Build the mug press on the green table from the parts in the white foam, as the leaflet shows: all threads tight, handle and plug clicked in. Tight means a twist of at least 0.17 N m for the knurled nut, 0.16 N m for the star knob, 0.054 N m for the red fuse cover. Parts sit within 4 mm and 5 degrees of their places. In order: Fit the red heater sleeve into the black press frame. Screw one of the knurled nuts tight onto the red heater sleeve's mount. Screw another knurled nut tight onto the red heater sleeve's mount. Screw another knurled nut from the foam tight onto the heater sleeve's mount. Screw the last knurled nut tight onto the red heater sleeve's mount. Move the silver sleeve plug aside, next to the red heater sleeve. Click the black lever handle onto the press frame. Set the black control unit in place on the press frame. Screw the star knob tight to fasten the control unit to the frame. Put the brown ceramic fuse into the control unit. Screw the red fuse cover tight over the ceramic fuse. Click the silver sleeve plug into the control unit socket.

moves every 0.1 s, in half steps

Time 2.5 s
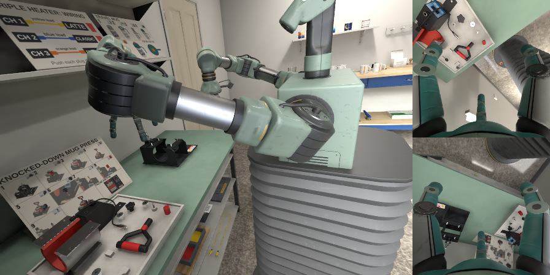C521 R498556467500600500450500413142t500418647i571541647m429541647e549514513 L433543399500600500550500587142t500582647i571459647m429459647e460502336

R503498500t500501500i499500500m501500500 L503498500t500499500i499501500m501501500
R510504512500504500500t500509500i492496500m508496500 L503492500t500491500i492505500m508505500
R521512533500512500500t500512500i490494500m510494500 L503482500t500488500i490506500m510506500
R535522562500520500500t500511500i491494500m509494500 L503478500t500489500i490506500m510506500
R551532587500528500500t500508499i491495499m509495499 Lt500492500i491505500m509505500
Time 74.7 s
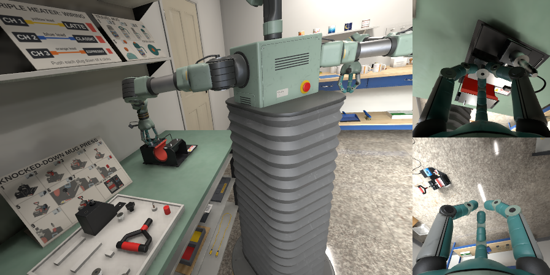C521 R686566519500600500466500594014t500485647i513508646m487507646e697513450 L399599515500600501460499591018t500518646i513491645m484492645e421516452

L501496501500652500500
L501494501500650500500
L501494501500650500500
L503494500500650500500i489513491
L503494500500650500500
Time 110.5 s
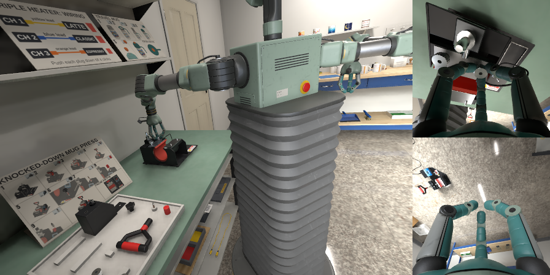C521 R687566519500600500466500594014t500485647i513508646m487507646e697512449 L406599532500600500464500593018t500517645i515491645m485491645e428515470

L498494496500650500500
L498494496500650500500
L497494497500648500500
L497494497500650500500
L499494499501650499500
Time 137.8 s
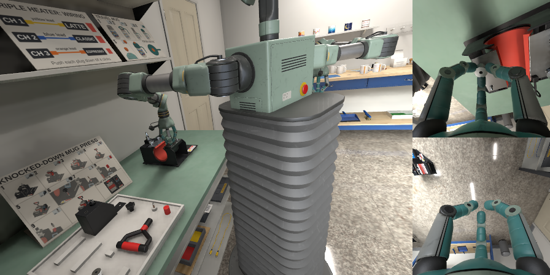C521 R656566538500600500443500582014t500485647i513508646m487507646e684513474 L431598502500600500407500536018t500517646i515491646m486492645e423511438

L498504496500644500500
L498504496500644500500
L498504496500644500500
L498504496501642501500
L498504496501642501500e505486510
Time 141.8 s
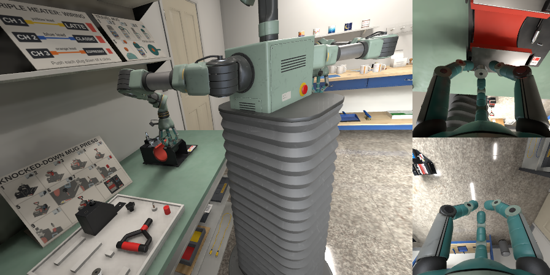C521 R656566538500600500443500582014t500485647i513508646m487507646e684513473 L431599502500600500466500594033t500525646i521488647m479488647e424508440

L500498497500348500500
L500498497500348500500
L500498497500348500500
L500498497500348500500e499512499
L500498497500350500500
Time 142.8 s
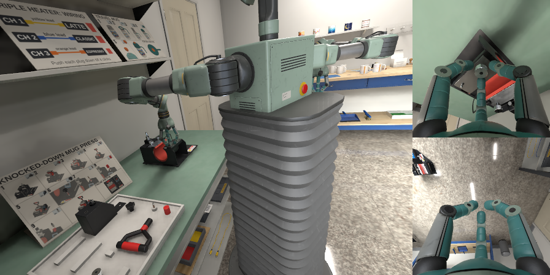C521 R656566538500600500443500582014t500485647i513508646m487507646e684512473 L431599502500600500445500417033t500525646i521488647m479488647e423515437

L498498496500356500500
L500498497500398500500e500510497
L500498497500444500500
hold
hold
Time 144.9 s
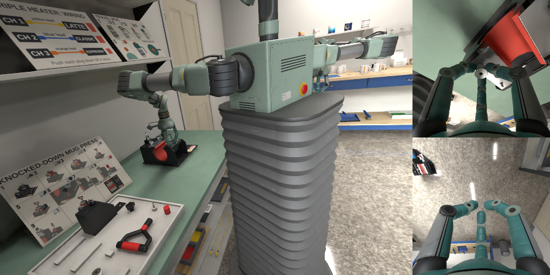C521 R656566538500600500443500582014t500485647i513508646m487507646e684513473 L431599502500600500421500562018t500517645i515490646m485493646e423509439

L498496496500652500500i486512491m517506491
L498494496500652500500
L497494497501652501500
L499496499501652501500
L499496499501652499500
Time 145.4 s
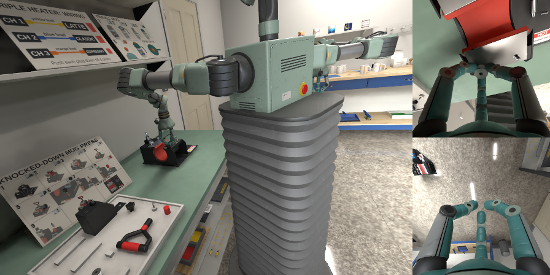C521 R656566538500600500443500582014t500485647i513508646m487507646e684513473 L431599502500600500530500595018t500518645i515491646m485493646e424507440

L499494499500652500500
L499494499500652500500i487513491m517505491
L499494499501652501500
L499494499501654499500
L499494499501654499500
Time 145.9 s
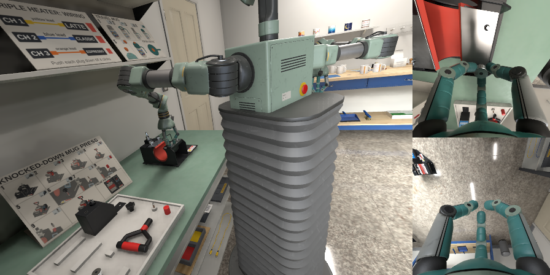C521 R656566538500600500443500582014t500485647i513508646m487507646e684513473 L431599502500600500599500515018t500518646i515492646m486492646e425505441

L500494500500652500500
L500494500501652501500
L501494499501652501500
L501494499500644500500
L501494499500604500500
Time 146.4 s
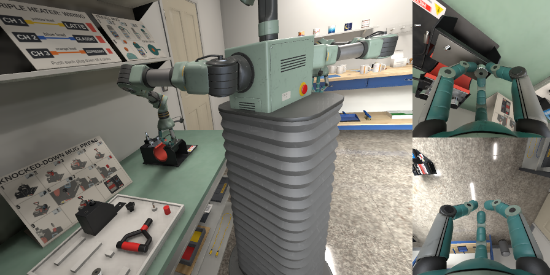C521 R655566538500600500443500582014t500485647i513508646m487507646e684513473 L431599502500600500567500426018t500518646i515492646m486492646e425504442

hold
hold
hold
hold
Lt500492496i491509494m511502495
Lt500496498i495505497m506501498
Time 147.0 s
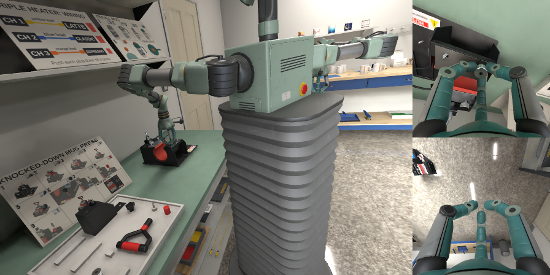C521 R655566538500600500443500582014t500485647i513508646m487507646e684513473 L431599502500600500547500412018t500518646i516492646m486492646e425503442

L501494499500498500500t500499500i499500500m500501500
L501496499500470500500t500501500i501499500m499500500
L501496499500424500500t500502500i502499500m498499500e503498506
L500498497500382500500t500503499i503498499m498498499
L498498496500360500500t500503500i503498500m498498499
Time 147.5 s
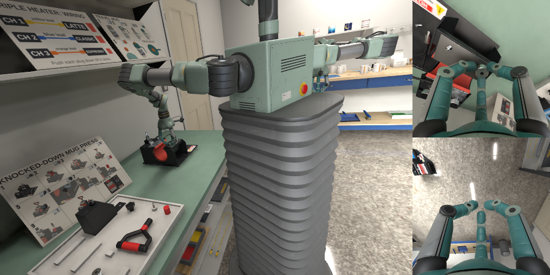C521 R656566538500600500443500582014t500485647i513508646m487507646e684513473 L431598502500600500575500433024t500521646i518491646m483490646e425503442

L500500494500352500500t500502500m498499499
L500498494501350499500
L500498494501348499500i502499500m497499500
L498498496500348500500t500501500
L500498497500348500500t500502501m498498501
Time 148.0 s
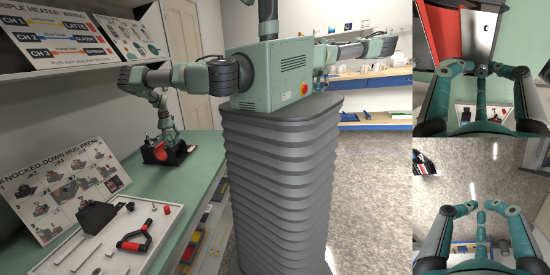C521 R656566538500600500443500582014t500485647i513508646m487507646e684513473 L431599502500600500597500525029t500523646i520489646m480489646e425505441

L501498499500348500500i501499501
L500498497500348500500m499499501
L500498497500348500500e500504500
L500496497500348500500
L500498497500350500500
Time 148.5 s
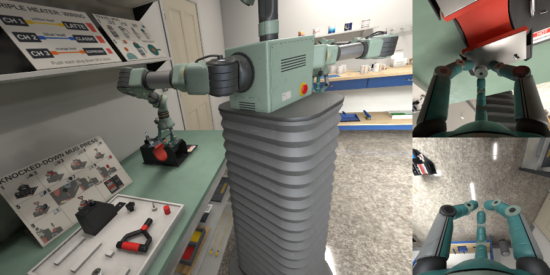C521 R656566538500600500443500582014t500485647i513508646m487507646e684512473 L431599502500600500521500598034t500525647i522488647m479487647e424507440

L500498497500350500500
L500498497500348500500
L500498497500348500500
L498498496500348500500
L500498497500348500500
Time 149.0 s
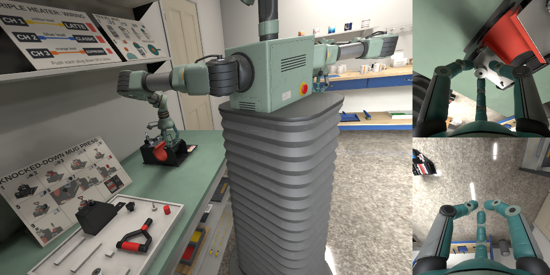C521 R656566538500600500443500582014t500485647i513508646m487507646e684513473 L431599502500600500422500563034t500525647i522488647m478487647e423509439

L500498497500348500500
L500498497500348500500
L500496497500348500500
L500498497500348500500
L500498497501348499500e498516496
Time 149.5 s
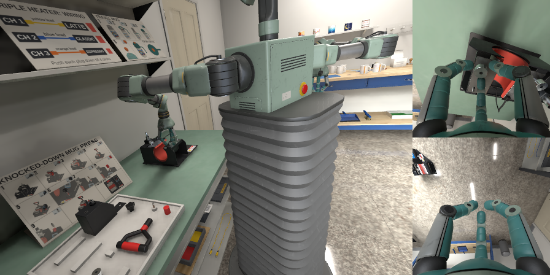C521 R656566538500600500443500582014t500485647i513508646m487507646e684512473 L431599502500600500414500449034t500525647i522488647m478487647e423513437

L500498497500350500500
L500498494500350500500
L500498497500376500500
L500498497500422500500
L500498497501464499500
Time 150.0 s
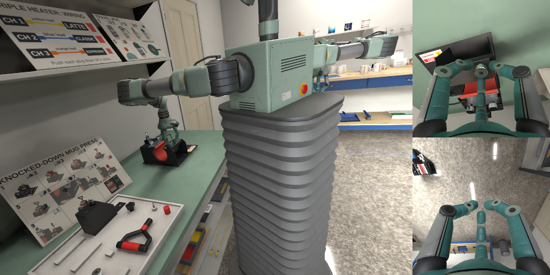C521 R656566538500600500443500582014t500485647i513508646m487507646e684513473 L431599502500600500492500400034t500525647i522488647m478487647e422517436

hold
hold
hold
L500496497500502500500t500495500i495502500m504502500
L500498497500512500500t500488500i489506500m511506500
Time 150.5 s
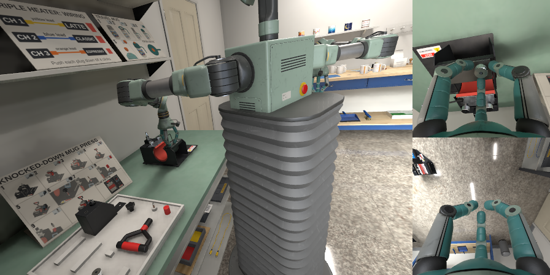C521 R656566538500600500443500582014t500485647i513508646m487507646e684513473 L431599502500600500496500400030t500523647i520489647m480488647e422517436

L500498497500554500500t500492500i494503500m506504500
L500498497501598501500t500495498i493504497m507504497
L499498499501632501500t500492495i489507493m510506494
L499498499501646501500t500490494i487509491m512507492
L499496499500650500500t500489494i486510491m513507492
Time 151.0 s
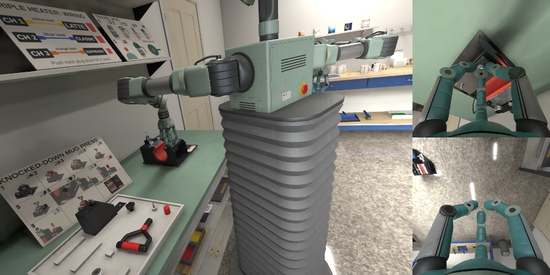C521 R656566538500600500443500582014t500485647i513508646m487507646e684513473 L431599502500600500428500431019t500517646i515491646m485492646e422515437

L499496499500652500500t500488494i485510491m515507492e503476514
L499496499500652500500t500487494i484510491m515508492
L500494497501652501500t500488494
L500494497501652501500
L500494497501652501500
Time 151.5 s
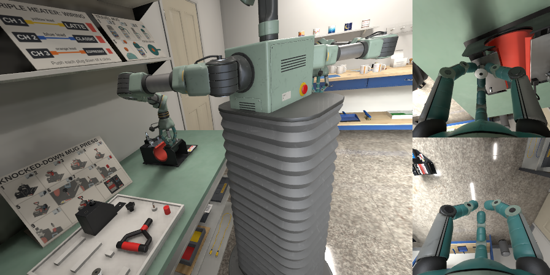C521 R656566538500600500443500582014t500485647i513508646m487507646e684513473 L431599502500600500406500534018t500517646i515491646m485491646e423511438

L501494499500654500500
L501494499500652500500
L500494497500652500500
L500494497500652500500
L500494497500652500500
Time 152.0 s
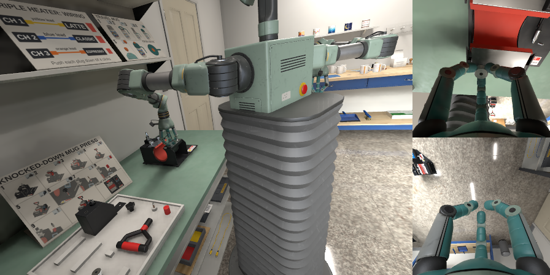C521 R655566538500600500443500582014t500485647i513508646m487507646e684513473 L431599502500600500477500597018t500517646i515491646m485492646e424508440

L500494497500652500500i485511491m516508491
L500494497501652499500
L500494497501652499500
L500494497503652500500e505486510
L500494497501652501500
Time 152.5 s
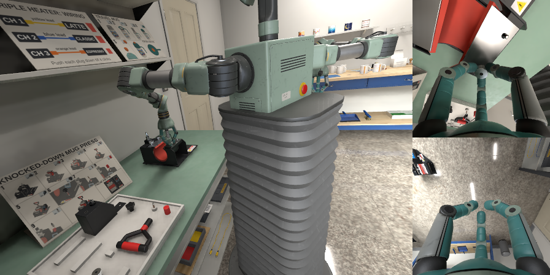C521 R656566538500600500443500582014t500485647i513508646m487507646e684513473 L431599502500600500584500555018t500517646i515491646m485492646e424506441

L500494497501654501500
L500494497500652500500
L500494497500652500500
L500494497500652500500
L500494497500652500500
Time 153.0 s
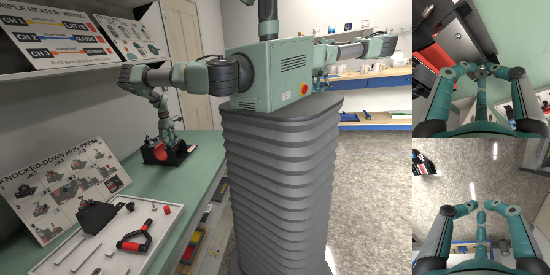C521 R656566538500600500443500582014t500485647i513508646m487507646e684513473 L431599502500600500586500450018t500517646i515492646m485492646e425504442

L500494497500644500500
L500494497500604500500
hold
Lt500489495i488509493m514505493
Lt500492496i491507495m511504495
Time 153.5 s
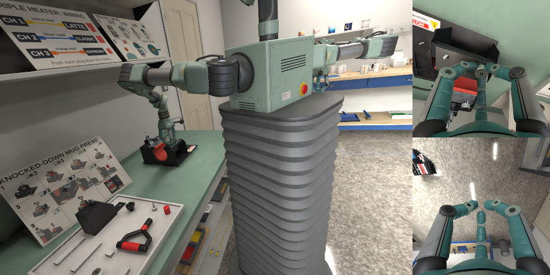C521 R656566538500600500443500582014t500485647i513508646m487507646e684513473 L431599502500600500546500411018t500517646i515492646m485492646e425503442

hold
Lt500491496
hold
hold
L500492497
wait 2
L500492497t500495498i495504497m505502497
L500492497500490500500t500499500i499500500m501500500
L500492497500448500500t500501500i501499500m499499500
L500492497500402500500t500503500i502499500m498499500
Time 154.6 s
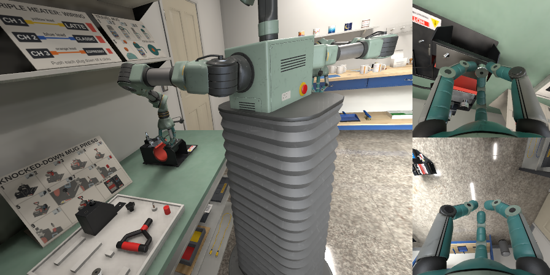C521 R656566538500600500443500582014t500485647i513508646m487507646e684513473 L431598502500600500553500415021t500519647i517492647m484490646e425503442

L501496496500368500500t500504499i503498499m497498499
L501500496500354500500t500505500i505497500m495498500
L501500496500350500500t500503500i504497500m495498500e498506496
L498498496500350500500
L498498496500350500500t500501500
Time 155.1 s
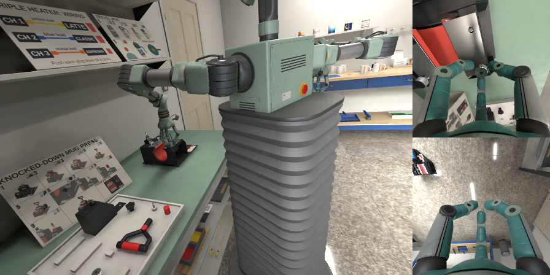C521 R656566538500600500443500582014t500485647i513508646m487507646e684513473 L431598502500600500600500501032t500524646i521488646m479488646e425504441

L498498496500350500500
L501498496500348500500
L501498496500348500500
L500498497500348500500e500504500
L500498497500350500500
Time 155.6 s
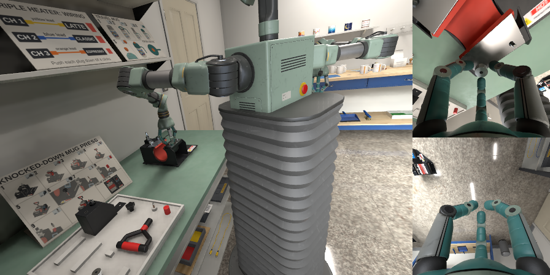C521 R656566538500600500443500582014t500485647i513508646m487507646e684513473 L431598502500600500544500590034t500525646i521488646m478488646e424506440

L500498497500350500500
L501498499500350500500
L500498497500348500500
L500498497500348500500
L500498497500348500500
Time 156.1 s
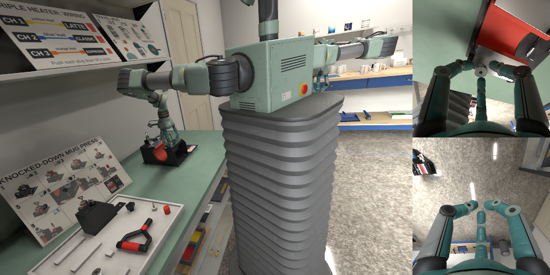C521 R656566538500600500443500582014t500485647i513508646m487507646e684513473 L431598502500600500440500580034t500525646i522488646m478488646e424508439

L500498497500350500500
L500496497500350500500
L500498497500348500500
L501498496500348500500
L500498497500348500500
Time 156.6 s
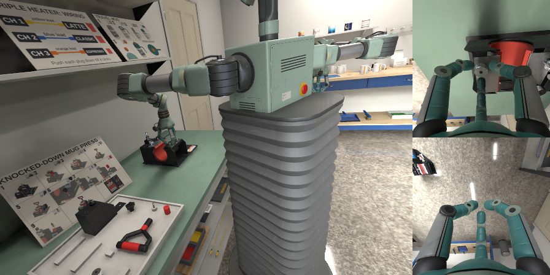C521 R656566538500600500443500582014t500485647i513508646m487507646e684513473 L431598502500600500401500483034t500525646i522488646m478488646e423511438

L500498497500350500500e500512500
L500498497500350500500
L500498497500350500500
L500498497501356499500
L498498496501396499500
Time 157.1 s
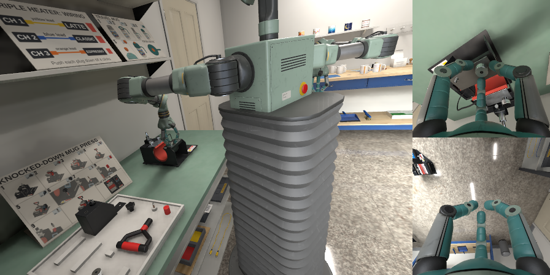C521 R656566538500600500443500582014t500485647i513508646m487507646e684512473 L431598502500600500469500405034t500525646i522488646m478488646e422515437

hold
L500498497500480500500
hold
hold
hold
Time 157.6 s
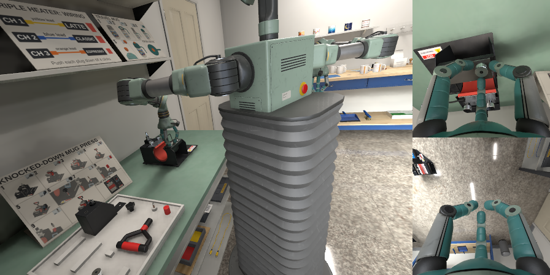C521 R656566538500600500443500582014t500485647i513508646m487507646e684512473 L431598502500600500494500400034t500525646i522488646m478488646e422516436

L500498497500502500500t500492500i493504500m507504500
L500498497500512500500t500488500i490505500m510505500
L500498497500552500500t500489500i490505500m510505500
L500496497500598500500t500498499i497502499m503501499
L500498497500632500500t500492494i489508492m510506493
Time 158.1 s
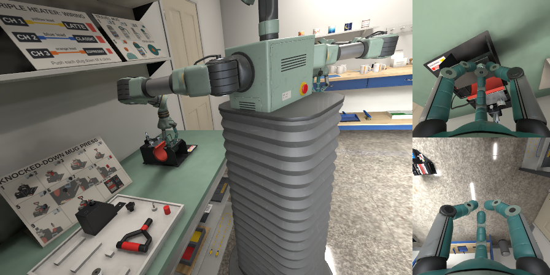C521 R656566538500600500443500582014t500485647i513508646m487507646e684512473 L431598502500600500460500408021t500518647i516490647m484491647e422515436

L500498497500646500500t500484490i480513485m519511486
L499496499500650500500t500481489i477515483m523513484
L500494497501652501500i479514485m521512486
L500494497503652500500
L500494497501652499500m520512487e506476511
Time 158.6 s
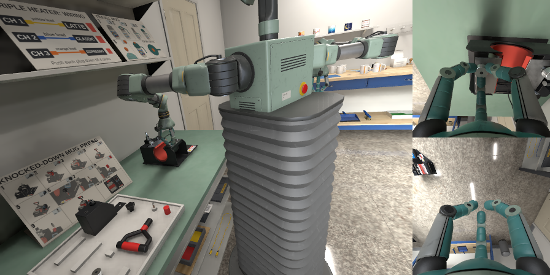C521 R656566538500600500443500582014t500485647i513508646m487507646e684512473 L431599502500600500402500482017t500517645i514491645m486491645e423512438

L499494499500650500500i480515486
L499494499500650500500
L499494499501650501500
L499494499501652501500
L500494497501652501500
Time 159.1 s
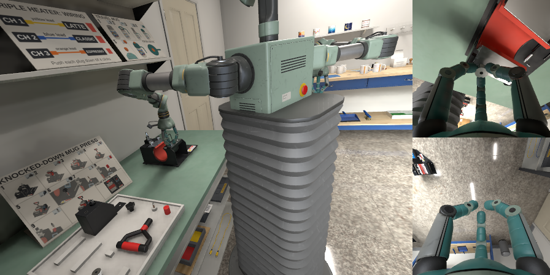C521 R656566538500600500443500582014t500485647i513508646m487507646e684513473 L431599502500600500439500579017t500517645i514491645m486491645e424508439

L500494497500652500500
L501494499500652500500
L501494499500652500500i480516485m520513487
L501494499500652500500
L501494499501652499500
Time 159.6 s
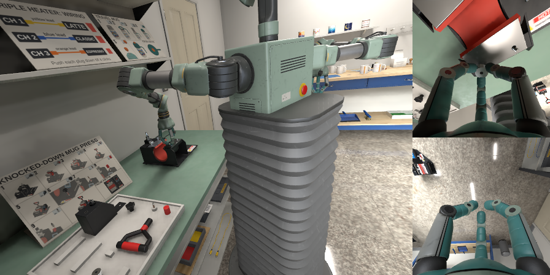C521 R655566538500600500443500582014t500485647i513508646m487507646e684513473 L431599502500600500553501585017t500517645i514491645m485492645e424506440

L501494499501650499500
L501494499500650500500
L503494497500652500500i482518486
L501494496500652500500i484519486m524509486
L501494493500652500500t500483491i486518487m527507485e505488510
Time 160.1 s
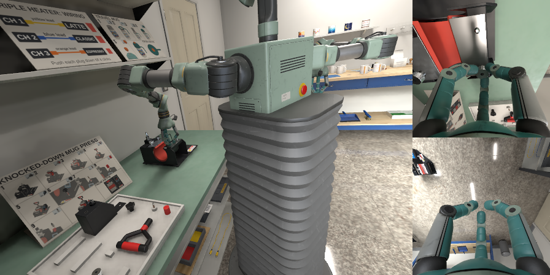C521 R656566538500600500443500582014t500485647i513508646m487507646e684513473 L431599503500600500600500491018t500517645i510490644m480498646e425504441

L501494490500652500500i487518488m529504485
L500494494500652500500i487521488m528500486
L498496496500644500500i488525487m527496487
L497494497500604500500i489528486m527494487
L497494497501558501500t499483491i491530486m528492488
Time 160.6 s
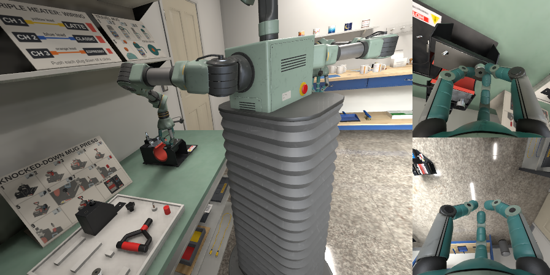C521 R655566538500600500443500582014t500485647i513508646m487507646e684513473 L431599502500600500551500414016t500516645i508484644m486504643e425503442

Lt499483491i491533485m524488491
Lt499483491m523485492
L504494501500504500500
Lt499483491m524485491
Lt499483490m524485490
Lt499483491
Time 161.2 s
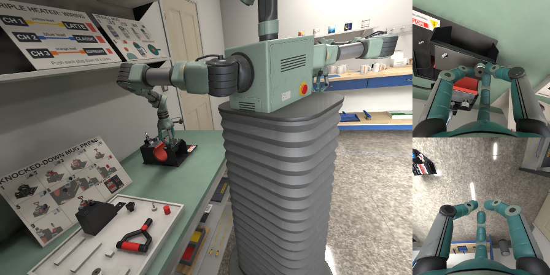C521 R655566538500600500443500582014t500485647i513508646m487507646e684513473 L430599502500600500546500411016t500516645i508484644m486504643e425503442

Lt499491496i492517493m513494496
Lt500500501i499500500m500500501
Lt500502500i501499500m499499500
Lt500503500i504500501m498497500
Lt500503499i505500500m498496499
Lt500505500i508500501m494493501
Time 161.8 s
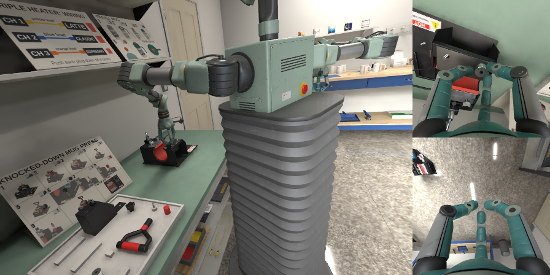C521 R656566538500600500443500582014t500485647i513508646m487507646e684513473 L431598502500600500545500411024t500520645i511482645m481504643e425502442

Lt500506500i509502501m496486502
Lt500505501i508504502m495485503
Lt500502501i506504501m499489502
Li503503501m500495501
L498490496i502502500
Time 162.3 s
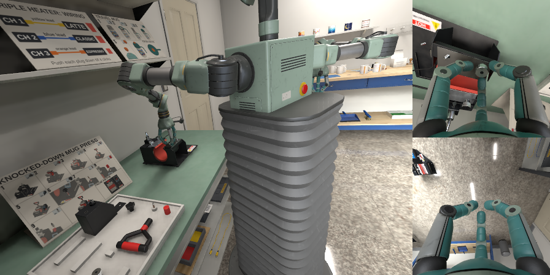C521 R656566538500600500443500582014t500485647i513508646m487507646e684513473 L431598502500600500545500411034t500525646i521487647m477488646e425502442

L498476496
L500462497
L500454497
L500462497
L500476497
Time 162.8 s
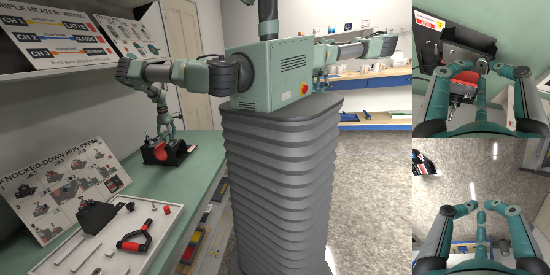C521 R656566538500600500443500582014t500485647i513508646m487507646e684513473 L431591502500600500546500411033t500525646i521488646m478488646e425498441

hold
hold
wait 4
L500500494
hold
hold
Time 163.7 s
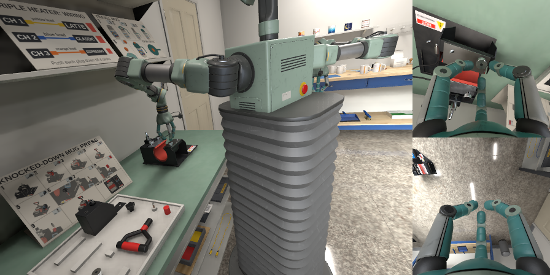C521 R656566538500600500443500582014t500485647i513508646m487507646e684513473 L431591502500600500546500411033t500525646i521488646m478488646e425498440

L500500497
hold
hold
L498486485500484500500
L496478469500466500500
L490478445500436500500e478498444
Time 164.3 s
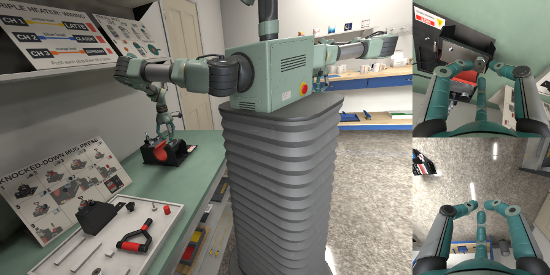C521 R656566538500600500443500582014t500485647i513508646m487507646e684513473 L431590500500600500552500415033t500525646i521488646m478488646e425497439

L488484424500410500500
L484490410500392500500
L484492404500386500500
L484492404500384500500
L484494404500382500500
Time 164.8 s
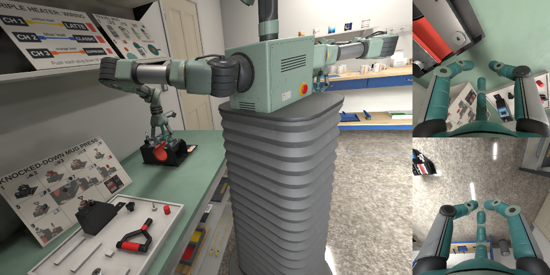C521 R656566538500600500443500582014t500485647i513508646m487507646e684513473 L428588483500600500596500472033t500525646i521488646m478488646e419497421

L484494404500382500500e482524397
L484494404500382500500e486530393
L484494404500384500500e492528396
L484494404500384500500e498522398
L484494404500384500500e504518401
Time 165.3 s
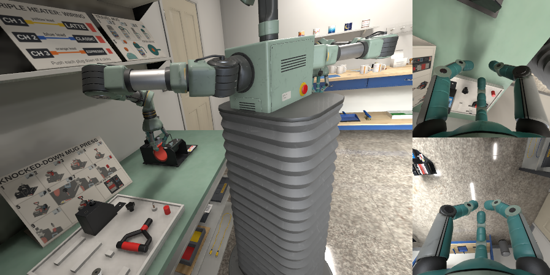C521 R656566538500600500443500582014t500485647i513508646m487507646e684513474 L424587463500600500584500554033t500525646i521488646m478488646e416502398

L484494404500382500500e509518398
L486494403499382499500e515520397
L486494403499382499500e519522401
L486494406500384500500
L486494406500384500500
